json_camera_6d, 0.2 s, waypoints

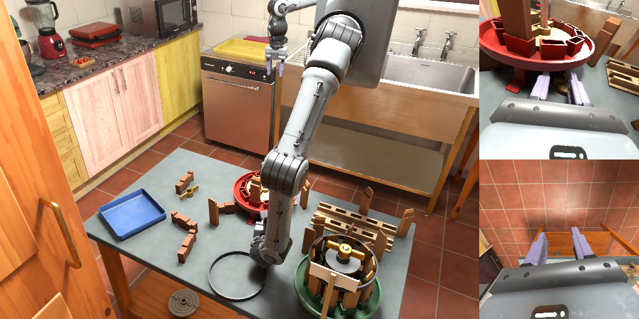R 167 -407 1672, 0 82 57, 95 19 -26, 48. L 117 210 1262, 22 -35 91, 97 13 -18, 37. Base. Camera 1731, 0 -82 -58
{"right": {"position": [0.167, -0.407, 1.672], "rotation": [0.318, -0.543, 0.777, 0.948, 0.186, -0.259], "gripper": 0.048}, "left": {"position": [0.117, 0.210, 1.262], "rotation": [0.057, -0.929, -0.366, 0.974, 0.131, -0.182], "gripper": 0.037}, "base": [0.000, 0.000, 0.000]}

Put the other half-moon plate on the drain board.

{"right": {"position": [0.166, -0.407, 1.671], "rotation": [0.318, -0.535, 0.783, 0.948, 0.183, -0.260], "gripper": 0.048}, "left": {"position": [0.117, 0.210, 1.262], "rotation": [0.056, -0.929, -0.366, 0.975, 0.131, -0.182], "gripper": 0.000}, "base": [0.000, 0.000, 0.000]}
